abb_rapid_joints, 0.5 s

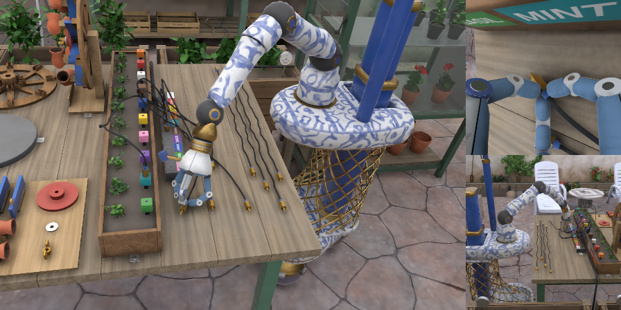R joints -30 52 7 80 30 18 128, 598 434 20, 31 49 -81, -42 -69 -58, 10, tips 0 -12 131, 12 6 132, -12 6 132. Torso joints 492. Base. Camera 705 1171 805, -23 -74 -63, -97 22 9
MoveAbsJ [-29.8,52.1,6.9,79.5,30.2,18.0,127.6], vmax, fine, tool0;
g_MoveTo 10.1;
Set_thumb [0.0,-12.3,131.4];
Set_index [11.9,6.3,132.1];
Set_middle [-11.8,6.3,131.9];
Set_torso [492.4];
Set_base [0.0,0.0,0.0];

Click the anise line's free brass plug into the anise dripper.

MoveAbsJ [-41.9,56.2,-11.5,56.9,21.4,50.3,146.9], vmax, fine, tool0;
g_MoveTo 0.0;
Set_thumb [0.0,-7.8,129.4];
Set_index [3.8,2.8,126.6];
Set_middle [-3.2,2.2,125.9];
Set_base [0.0,-0.1,0.0];
